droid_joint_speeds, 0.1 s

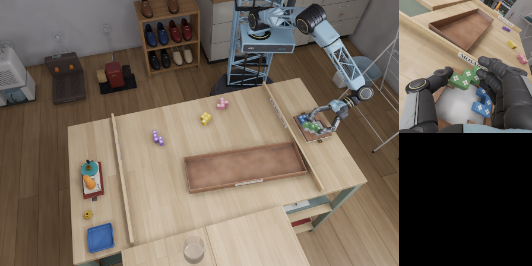R joints -20 53 23 78 103 -88 19, 836 235 937, 40 -77 -49, -74 -59 32, 52, tips 0 -40 176, 30 35 178, 0 35 178, -30 45 179. Torso joints 397. Base. Camera 1806 -381 2241, -57 -1 -82, -2 100 0

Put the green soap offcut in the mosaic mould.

[-0.04, 0.15, 0.02, -0.22, 0.16, -0.14, 0.03, 0.75, 0.000, 0.000, 0.000, 0.000, 0.000, 0.000, 0.000, 0.000, 0.000, 0.000, 0.000, 0.000, -0.001, 0.000, 0.000, 0.00]
